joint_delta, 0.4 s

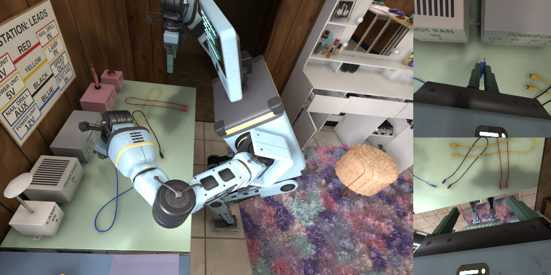R joints 169 20 -79 83 -51 115 -103, 425 -78 327, 0 0 -100, 0 -100 0, 110. L joints 139 42 -89 97 81 -80 46, 643 201 73, 42 -8 -91, -18 -98 0, 11. Torso joints 215. Base. Camera 349 698 729, -10 -69 -72, -99 1 14

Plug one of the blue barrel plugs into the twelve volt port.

L496461492451470479592490 B500500500
